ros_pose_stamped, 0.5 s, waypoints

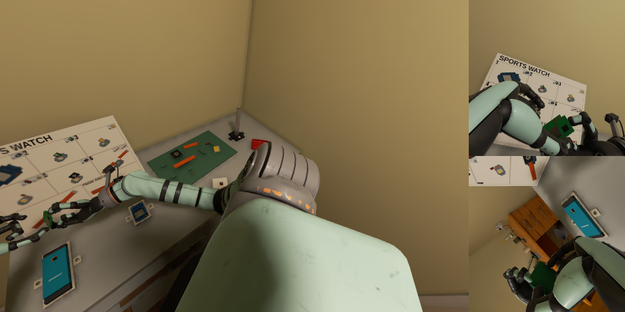R 521 -35 1021, 38 75 54, 28 47 -84, 21, tips 14 15 91, 14 62 92, 6 37 56. L 523 -19 1034, -13 -94 -31, -97 19 -18, 32, tips 14 -8 104, 13 -67 91, 5 -37 62. Base. Head -67 46. Camera 56 -74 1440, 23 -64 -74, -92 -39 6
right_pose: {position: {x: 0.5214, y: -0.0351, z: 1.0214}, orientation: {x: -0.466, y: 0.104, z: -0.220, w: 0.851}}
right_gripper: {position: 0.0215}
right_thumb: {thumb_x: 0.0136, thumb_y: 0.0153, thumb_z: 0.0910}
right_index: {index_x: 0.0136, index_y: 0.0616, index_z: 0.0922}
right_middle: {middle_x: 0.0057, middle_y: 0.0372, middle_z: 0.0557}
left_pose: {position: {x: 0.5229, y: -0.0195, z: 1.0335}, orientation: {x: 0.473, y: -0.657, z: 0.426, w: 0.404}}
left_gripper: {position: 0.0315}
left_thumb: {thumb_x: 0.0141, thumb_y: -0.0079, thumb_z: 0.1039}
left_index: {index_x: 0.0131, index_y: -0.0671, index_z: 0.0914}
left_middle: {middle_x: 0.0051, middle_y: -0.0369, middle_z: 0.0623}
base: {forward: 0.0000, left: 0.0000, turn_left: 0.000}
head: {pan: -1.169, tilt: 0.804}

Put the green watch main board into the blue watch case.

right_pose: {position: {x: 0.5215, y: -0.0352, z: 1.0213}, orientation: {x: -0.466, y: 0.104, z: -0.220, w: 0.851}}
right_gripper: {position: 0.0175}
right_thumb: {thumb_x: 0.0127, thumb_y: 0.0172, thumb_z: 0.0900}
right_index: {index_x: 0.0139, index_y: 0.0575, index_z: 0.0911}
right_middle: {middle_x: 0.0057, middle_y: 0.0370, middle_z: 0.0552}
left_pose: {position: {x: 0.5210, y: -0.0396, z: 1.0209}, orientation: {x: 0.474, y: -0.657, z: 0.426, w: 0.403}}
left_gripper: {position: 0.0269}
left_thumb: {thumb_x: 0.0129, thumb_y: -0.0126, thumb_z: 0.0908}
left_index: {index_x: 0.0132, index_y: -0.0663, index_z: 0.0912}
left_middle: {middle_x: 0.0051, middle_y: -0.0369, middle_z: 0.0622}
head: {pan: -1.167, tilt: 0.804}
